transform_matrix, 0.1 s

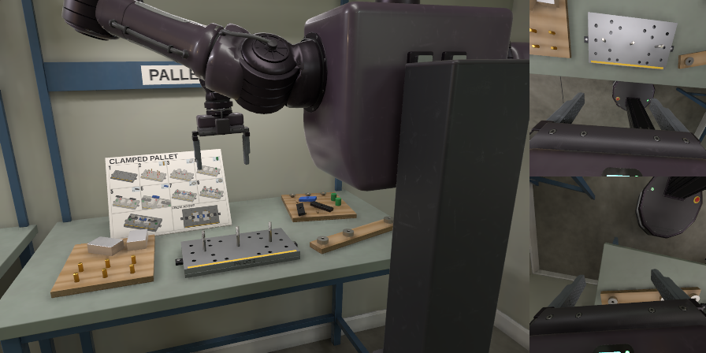R 333 -383 189, 0 0 -100, -28 96 0, 110. L 382 245 324, -1 -2 -100, -1 -100 2, 110. Base. Camera -489 394 525, 92 -27 -27, -29 -96 -2
right matrix: -0.961 -0.277 -0.001 0.333 -0.277 0.961 0.000 -0.383 0.001 0.000 -1.000 0.189; gripper: 0.110
left matrix: 1.000 -0.010 -0.005 0.382 -0.010 -1.000 -0.025 0.245 -0.005 0.025 -1.000 0.324; gripper: 0.110
base: 0.000 0.000 0.000

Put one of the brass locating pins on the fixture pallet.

right matrix: -0.961 -0.277 0.000 0.333 -0.277 0.961 0.000 -0.383 0.000 0.000 -1.000 0.189
left matrix: 0.999 -0.036 -0.005 0.384 -0.036 -0.999 -0.005 0.250 -0.005 0.005 -1.000 0.326
